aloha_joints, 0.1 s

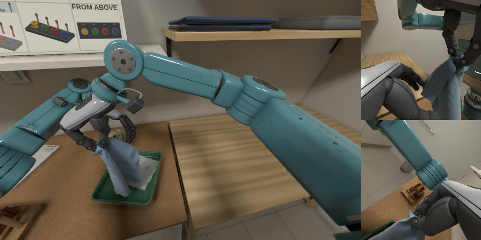R joints 105 3 -74 85 105 -65 -18, 416 150 314, -1 11 -99, -15 98 11, 0, tips 14 36 124, 20 48 124, 4 47 125. L joints 87 20 -58 48 122 -113 -44, 492 131 245, -64 -5 -77, 10 98 -15, 58, tips 15 -10 124, 21 -84 125, 4 -83 125. Torso joints 245. Base. Head -12 38. Camera 178 -18 552, 77 -16 -62, -21 -98 0
[1.523, 0.343, -1.018, 0.830, 2.133, -1.971, -0.775, 0.61, 0.015, -0.010, 0.124, 0.021, -0.084, 0.125, 0.004, -0.083, 0.125, 1.832, 0.060, -1.288, 1.476, 1.840, -1.141, -0.307, 0.00, 0.014, 0.036, 0.124, 0.020, 0.048, 0.124, 0.004, 0.047, 0.125, 0.245, 0.000, 0.000, 0.000, -0.209, 0.664]

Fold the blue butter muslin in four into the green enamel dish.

[1.510, 0.377, -1.002, 0.910, 2.153, -1.958, -0.725, 0.61, 0.015, -0.010, 0.124, 0.021, -0.084, 0.125, 0.004, -0.084, 0.125, 1.832, 0.060, -1.288, 1.476, 1.840, -1.141, -0.308, 0.00, 0.019, 0.065, 0.111, 0.019, 0.031, 0.115, 0.005, 0.037, 0.119, 0.246, 0.000, 0.000, 0.000, -0.212, 0.664]
